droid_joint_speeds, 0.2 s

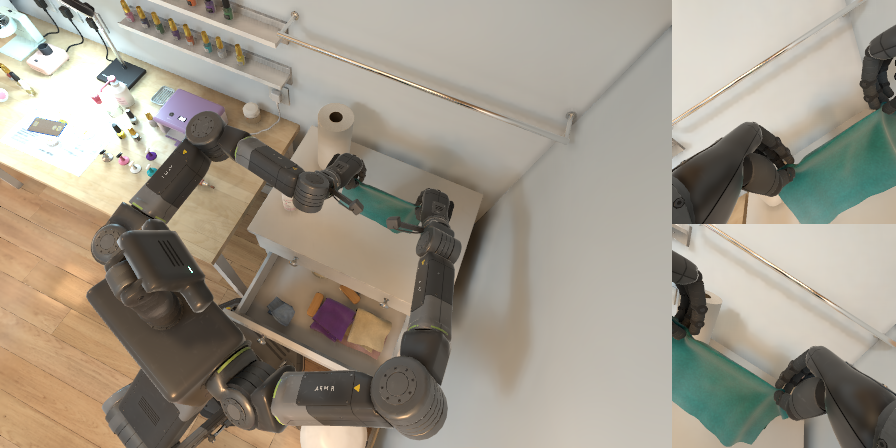R joints 146 38 -147 90 -36 16 173, 634 -200 575, 25 27 -93, 87 36 34, 0, tips 16 40 123, 20 56 125, 5 54 124, -12 59 121, -28 53 110. L joints 109 12 -84 96 44 -95 94, 578 -29 575, 37 -7 -93, -91 -23 -35, 1, tips 17 -38 124, 23 -55 126, 5 -53 125, -12 -58 121, -28 -50 109. Torso joints 216. Base. Camera 148 -302 1397, 33 25 -91, 69 -73 5

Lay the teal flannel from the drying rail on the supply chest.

[-0.26, -0.05, -0.03, -0.02, 0.01, -0.08, -0.09, 1.00, 0.000, 0.000, 0.000, 0.000, 0.000, 0.000, 0.000, 0.000, 0.000, 0.000, 0.000, 0.000, 0.000, 0.000, 0.000, -0.27, 0.03, -0.04, 0.00, -0.05, 0.09, 0.05, 1.00, 0.000, 0.000, 0.000, 0.000, 0.000, 0.000, 0.000, 0.000, 0.000, 0.000, 0.000, 0.000, 0.000, 0.000, 0.000, 0.000, 0.000, 0.000, 0.00]
